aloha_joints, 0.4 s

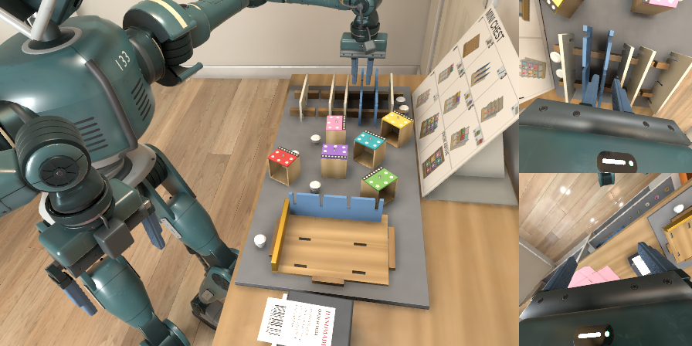R joints 111 52 -89 118 -70 99 -112, 373 -195 258, 0 0 -100, 0 100 0, 110. L joints 84 96 -87 90 -89 87 -76, 331 594 116, 0 0 -100, -93 -36 0, 24. Torso joints 362. Base. Camera 749 -303 706, -50 54 -68, 79 60 -11
[1.465, 1.678, -1.516, 1.562, -1.559, 1.524, -1.321, 0.22, 1.933, 0.906, -1.550, 2.054, -1.227, 1.733, -1.962, 1.00, 0.362, 0.000, 0.000, 0.000]

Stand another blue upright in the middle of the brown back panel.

[1.457, 1.685, -1.512, 1.512, -1.555, 1.521, -1.317, 0.22, 1.933, 0.905, -1.550, 2.054, -1.227, 1.733, -1.962, 1.00, 0.362, 0.000, 0.000, 0.000]
